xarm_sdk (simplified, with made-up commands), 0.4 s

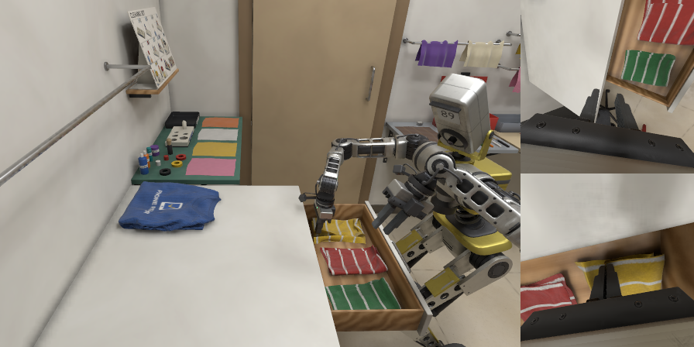R 485 -82 698, 7 -1 -100, -12 -99 0, 2. L 462 288 993, 49 -6 -87, -86 11 -50, 29. Base. Camera 900 928 1526, -15 -87 -48, -99 16 2
right.set_servo_cartesian([485.3, -82.1, 697.6, 179.9, -4.3, -7.1])
right.set_gripper_position(14)
left.set_servo_cartesian([461.7, 287.9, 993.0, -150.2, 0.1, -97.3])
left.set_gripper_position(226)
base.move(0.0, 0.0, 0.0)

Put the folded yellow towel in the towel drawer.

right.set_servo_cartesian([485.7, -79.8, 701.9, 179.5, -4.2, -7.3])
right.set_gripper_position(0)
left.set_servo_cartesian([461.8, 287.9, 993.1, -150.1, 0.1, -97.3])
base.move(-0.1, 0.0, 0.0)
